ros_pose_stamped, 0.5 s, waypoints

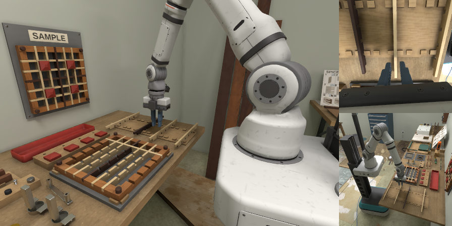R 460 -198 68, 0 0 -100, -100 7 0, 19. Base. Camera 163 481 361, 31 -90 -31, -94 -33 1
pose: {position: {x: 0.4602, y: -0.1980, z: 0.0678}, orientation: {x: -0.683, y: 0.731, z: 0.000, w: 0.001}}
gripper: {position: 0.0188}
base: {forward: 0.0000, left: 0.0000, turn_left: 0.000}

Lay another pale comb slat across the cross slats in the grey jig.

pose: {position: {x: 0.4535, y: -0.2524, z: 0.0185}, orientation: {x: -0.655, y: 0.756, z: 0.000, w: 0.001}}
